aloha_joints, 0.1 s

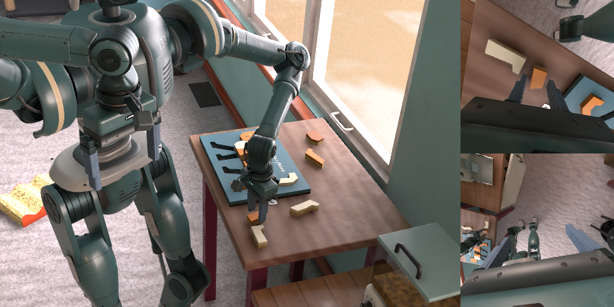R joints -20 137 39 106 -45 87 -141, 386 -250 494, 0 0 -100, 0 -100 0, 110. L joints 39 63 -87 122 -134 68 -37, 269 247 34, 0 0 -100, -97 25 0, 41. Torso joints 454. Base. Camera 1052 -715 1070, -56 61 -56, 72 69 3
[0.677, 1.095, -1.513, 2.132, -2.344, 1.194, -0.645, 0.37, -0.345, 2.398, 0.682, 1.852, -0.788, 1.511, -2.454, 1.00, 0.454, 0.000, 0.000, 0.000]

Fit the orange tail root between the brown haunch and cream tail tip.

[0.662, 1.081, -1.520, 2.104, -2.361, 1.175, -0.646, 0.37, -0.345, 2.398, 0.682, 1.852, -0.788, 1.511, -2.454, 1.00, 0.454, 0.000, 0.000, 0.000]
